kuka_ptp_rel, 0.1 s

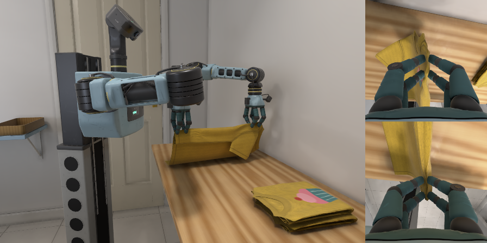R joints 95 14 -81 119 -81 99 -12, 293 16 951, 2 -3 -100, 47 -88 4, 2, tips 18 -10 129, 19 8 129, -19 9 129, -19 -9 129. L joints 112 22 -119 58 -61 82 -33, 605 183 951, 2 -4 -100, 47 -88 5, 1, tips 19 10 129, 19 -7 128, -19 -9 129, -19 8 129. Torso joints 615. Base. Camera 413 -868 1140, -13 98 -17, 99 13 0

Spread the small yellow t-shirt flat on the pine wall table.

R: PTP_REL {A1 2.24, A2 0.23, A3 -0.02, A4 -0.59, A5 1.85, A6 0.00, A7 -1.60}
R: GRIP(0.0)
L: PTP_REL {A1 1.13, A2 1.10, A3 0.17, A4 0.76, A5 0.33, A6 0.44, A7 0.91}
L: GRIP(0.0)
